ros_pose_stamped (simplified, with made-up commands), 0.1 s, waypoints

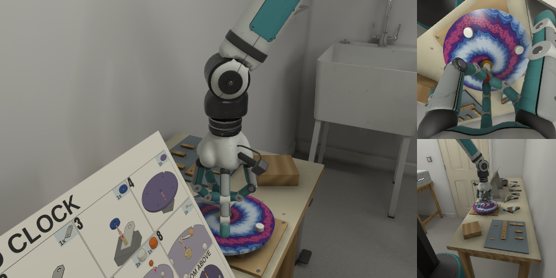R 491 328 80, 0 -1 -100, 98 21 0, 10, tips 0 -13 133, 106 -34 135, 8 10 133, -7 10 133, -108 -36 133. Base. Camera 192 906 524, 45 -78 -43, -86 -50 1
pose: {position: {x: 0.4913, y: 0.3278, z: 0.0795}, orientation: {x: 0.630, y: 0.776, z: -0.001, w: 0.003}}
gripper: {position: 0.0101}
thumb: {thumb_x: 0.0000, thumb_y: -0.0133, thumb_z: 0.1327}
index: {index_x: 0.1060, index_y: -0.0343, index_z: 0.1351}
middle: {middle_x: 0.0076, middle_y: 0.0105, middle_z: 0.1329}
ring: {ring_x: -0.0075, ring_y: 0.0105, ring_z: 0.1330}
little: {little_x: -0.1085, little_y: -0.0355, little_z: 0.1331}
base: {forward: 0.0000, left: 0.0000, turn_left: 0.000}

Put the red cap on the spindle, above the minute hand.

pose: {position: {x: 0.4845, y: 0.3312, z: 0.0733}, orientation: {x: 0.630, y: 0.776, z: -0.002, w: 0.000}}
gripper: {position: 0.0072}
thumb: {thumb_x: 0.0000, thumb_y: -0.0121, thumb_z: 0.1320}
index: {index_x: 0.1060, index_y: -0.0342, index_z: 0.1351}
middle: {middle_x: 0.0066, middle_y: 0.0095, middle_z: 0.1320}
ring: {ring_x: -0.0065, ring_y: 0.0095, ring_z: 0.1321}
little: {little_x: -0.1088, little_y: -0.0356, little_z: 0.1334}
